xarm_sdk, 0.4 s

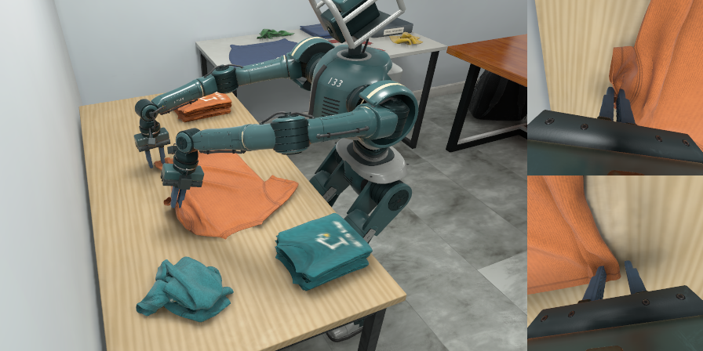R 630 -263 803, -1 -1 -100, 99 13 -1, 34. L 618 59 854, 30 0 -95, -95 1 -30, 6. Base. Camera 723 1043 1619, -30 -76 -57, -93 36 0
right.set_servo_cartesian([629.8, -263.2, 802.8, -179.1, 0.2, 97.7])
right.set_gripper_position(264)
left.set_servo_cartesian([618.0, 59.0, 853.8, -162.7, 0.0, -90.7])
left.set_gripper_position(50)
base.move(0.0, 0.0, 0.0)

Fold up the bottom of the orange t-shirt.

right.set_servo_cartesian([632.3, -262.6, 798.6, -179.3, 0.3, 97.7])
left.set_servo_cartesian([618.0, 59.1, 853.8, -162.6, 0.0, -90.7])
left.set_gripper_position(55)
